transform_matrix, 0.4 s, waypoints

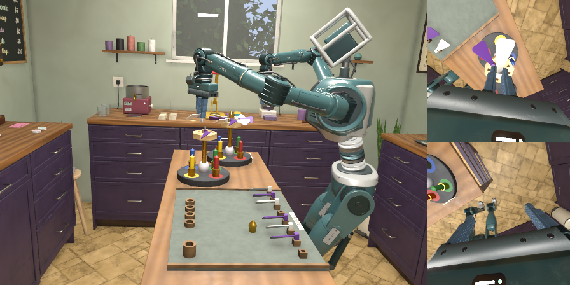R 383 -291 1139, 0 0 -100, 0 -100 0, 110. L 547 316 1144, 3 -2 -100, 87 -49 4, 12. Base. Camera 189 1582 1368, 23 -94 -24, -97 -24 4
right matrix: 1.000 0.000 0.001 0.383 0.000 -1.000 0.000 -0.291 0.001 0.000 -1.000 1.139; gripper: 0.110
left matrix: 0.489 0.872 0.028 0.547 0.872 -0.489 -0.024 0.316 -0.008 0.037 -0.999 1.144; gripper: 0.012
base: 0.000 0.000 0.000

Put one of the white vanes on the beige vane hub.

left matrix: 0.469 0.882 0.039 0.557 0.883 -0.469 -0.022 0.310 -0.001 0.045 -0.999 1.121; gripper: 0.000
